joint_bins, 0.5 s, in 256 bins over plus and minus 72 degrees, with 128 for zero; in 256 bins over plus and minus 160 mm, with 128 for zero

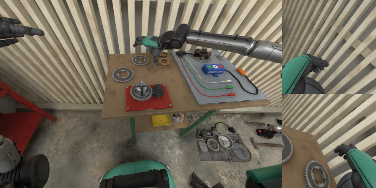R joints 106 49 -99 95 67 -30 17, 667 -114 891, 35 7 -93, 70 64 31, 96, tips 15 -34 108, 21 127 110, 4 128 111, -13 126 108, -29 120 89. L joints 35 16 13 141 18 -90 84, 535 260 1079, 75 -57 -34, -60 -80 2, 96, tips 15 12 123, 21 -106 124, 4 -106 125, -13 -107 122, -28 -104 102. Torso joints 166. Base. Camera 179 -12 1199, 60 -11 -80, -14 -99 3

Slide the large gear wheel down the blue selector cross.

125 103 133 85 176 101 86 255 128 129 129 128 127 128 128 127 128 128 128 128 128 128 128 128 128 128 128 128 128 128 255 128 128 128 128 128 128 128 128 128 128 128 128 128 128 128 128 128 128 128
